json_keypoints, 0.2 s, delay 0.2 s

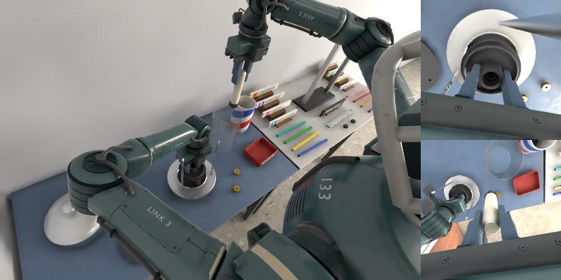R 486 -85 420, 0 0 -100, -1 -100 0, 25. L 445 86 123, 1 0 -100, 0 -100 0, 35. Base. Camera 122 315 766, 47 -43 -77, -56 -82 11
{"right": {"points": [485.7, -85.6, 539.9, 486.4, -63.1, 419.9, 486.0, -107.8, 419.8]}, "left": {"points": [443.5, 85.7, 242.6, 445.1, 58.6, 122.5, 444.9, 113.7, 122.7]}, "base": [0.0, 0.0, 0.000]}

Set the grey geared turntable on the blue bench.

{"right": {"points": [485.3, -85.6, 540.1, 486.1, -68.0, 420.2, 485.8, -102.8, 420.1]}, "left": {"points": [442.9, 86.5, 336.2, 444.0, 62.7, 216.3, 443.4, 109.8, 216.2]}}
